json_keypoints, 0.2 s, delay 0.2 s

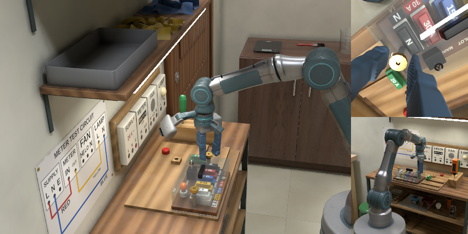R 557 -200 103, 0 0 -100, 94 34 0, 34. Base. Camera 740 1211 984, -5 -89 -45, -100 8 -4
{"arm": {"points": [557.3, -199.6, 222.6, 531.5, -209.1, 102.7, 582.4, -190.8, 102.5]}, "base": [0.0, 0.0, 0.000]}

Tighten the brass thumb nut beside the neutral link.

{"arm": {"points": [545.1, -189.6, 222.6, 537.8, -215.7, 102.6, 551.1, -163.3, 102.6]}}
